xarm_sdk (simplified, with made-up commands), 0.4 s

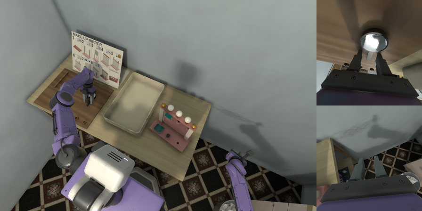R 553 -440 925, 70 -12 -71, -17 -98 -1, 30. L 407 581 806, -49 -12 -86, 25 -97 0, 42. Base. Camera 123 -107 1935, 41 19 -89, 50 -87 4
right.set_servo_cartesian([552.8, -439.8, 925.3, -179.5, -44.9, -10.3])
right.set_gripper_position(267)
left.set_servo_cartesian([406.9, 581.1, 805.8, -179.9, 30.2, 14.4])
left.set_gripper_position(376)
base.move(0.0, 0.0, 0.0)

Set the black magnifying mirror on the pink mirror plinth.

right.set_servo_cartesian([552.8, -439.9, 925.2, -179.5, -44.9, -10.3])
left.set_servo_cartesian([407.1, 581.1, 807.6, -179.9, 30.2, 14.4])
left.set_gripper_position(0)
